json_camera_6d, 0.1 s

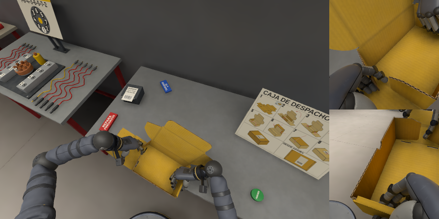R 58 382 790, -26 84 48, -89 -40 21, 9, tips 19 34 124, 21 56 124, 4 59 125, -13 58 122, -27 58 109. L -158 227 796, -9 70 70, -81 36 -46, 79, tips 15 2 125, 27 -93 125, -4 -91 125, -15 -91 122, -28 -85 109. Base. Camera 1702, -8 -55 -83
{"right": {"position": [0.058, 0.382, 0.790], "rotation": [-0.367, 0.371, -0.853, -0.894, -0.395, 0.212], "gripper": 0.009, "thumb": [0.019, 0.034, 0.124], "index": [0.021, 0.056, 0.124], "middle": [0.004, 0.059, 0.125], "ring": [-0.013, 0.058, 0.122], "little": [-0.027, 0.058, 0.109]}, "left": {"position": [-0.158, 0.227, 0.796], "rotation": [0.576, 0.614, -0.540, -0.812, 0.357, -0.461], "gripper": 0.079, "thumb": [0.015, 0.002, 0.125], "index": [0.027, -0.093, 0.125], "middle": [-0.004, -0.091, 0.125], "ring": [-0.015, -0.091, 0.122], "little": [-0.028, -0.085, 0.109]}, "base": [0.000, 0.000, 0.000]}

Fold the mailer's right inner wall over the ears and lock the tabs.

{"right": {"position": [0.059, 0.393, 0.803], "rotation": [-0.358, 0.303, -0.883, -0.888, -0.403, 0.221], "gripper": 0.000, "thumb": [0.016, 0.043, 0.122], "index": [0.021, 0.056, 0.124], "middle": [0.004, 0.059, 0.125], "ring": [-0.012, 0.055, 0.121], "little": [-0.027, 0.058, 0.109]}, "left": {"position": [-0.175, 0.217, 0.800], "rotation": [0.325, 0.705, -0.630, -0.945, 0.225, -0.237], "gripper": 0.060, "thumb": [0.015, -0.008, 0.125], "index": [0.021, -0.080, 0.125], "middle": [0.004, -0.080, 0.125], "ring": [-0.013, -0.079, 0.122], "little": [-0.028, -0.080, 0.109]}, "base": [0.000, 0.000, 0.000]}
